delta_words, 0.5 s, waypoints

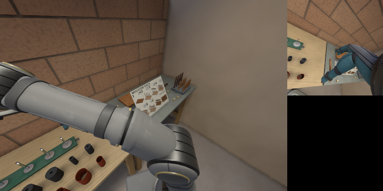R -268 272 233, 0 100 0, -28 0 96, 81, tips 13 -10 103, 20 89 104, 5 90 105. Base. Camera 719, 0 61 79, 100 0 0

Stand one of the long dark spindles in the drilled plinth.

R right 0 B557364581
